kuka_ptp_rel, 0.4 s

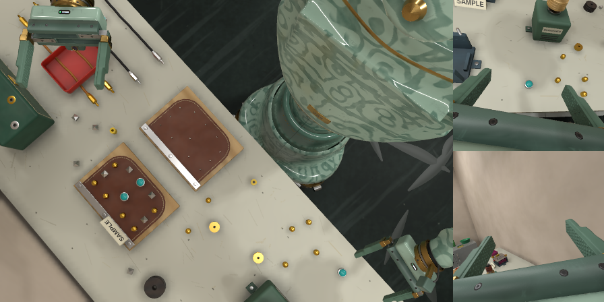R joints -7 45 33 121 -74 47 -61, 435 -358 482, 77 61 19, 62 -78 1, 110. L joints 26 87 -84 125 -33 -35 -61, 331 345 115, 73 -24 -64, -32 -95 -1, 110. Torso joints 442. Base. Camera 404 -40 1125, -8 -7 -99, -64 77 -1

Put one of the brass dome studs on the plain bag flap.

R: PTP_REL {A1 9.79, A2 -2.33, A3 -20.41, A4 -3.02, A5 15.32, A6 -20.13, A7 -2.27}
L: PTP_REL {A1 0.00, A2 -0.03, A3 0.00, A4 -0.05, A5 -0.01, A6 0.03, A7 0.01}
